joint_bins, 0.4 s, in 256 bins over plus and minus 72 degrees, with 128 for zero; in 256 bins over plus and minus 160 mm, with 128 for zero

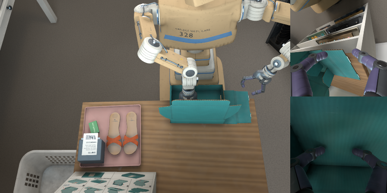R joints 115 -4 -119 90 -61 5 94, 452 -64 750, 26 -1 -97, 2 100 -1, 58, tips 0 -37 137, 0 37 137. L joints 104 73 -108 128 -51 4 31, 348 264 758, 19 -48 -86, 43 82 -36, 53, tips 0 38 143, 0 -31 136. Torso joints 333. Base. Camera 1022 -125 2155, -42 -11 -90, -2 99 -11

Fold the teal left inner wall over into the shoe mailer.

128 128 128 128 128 128 128 116 128 128 128 128 128 128 98 131 120 98 164 156 120 118 128 126 125 128 129 128 128 128 128 128
